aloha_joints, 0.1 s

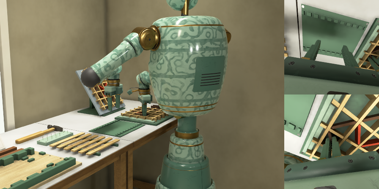R joints 35 -2 -70 86 71 -122 41, 316 65 35, 0 0 -100, 96 -29 0, 5. L joints 7 59 -31 135 89 -116 119, 272 286 113, 0 0 -100, 47 -88 0, 60. Torso joints 413. Base. Camera -1448 1177 569, 83 -52 -20, -53 -85 0
[0.123, 1.030, -0.541, 2.349, 1.551, -2.029, 2.084, 0.55, 0.605, -0.033, -1.223, 1.506, 1.232, -2.132, 0.711, 0.04, 0.413, 0.000, 0.000, 0.000]

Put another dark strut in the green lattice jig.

[0.123, 1.030, -0.541, 2.349, 1.551, -2.029, 2.084, 0.55, 0.602, -0.033, -1.229, 1.489, 1.209, -2.099, 0.688, 0.00, 0.413, 0.000, 0.000, 0.000]
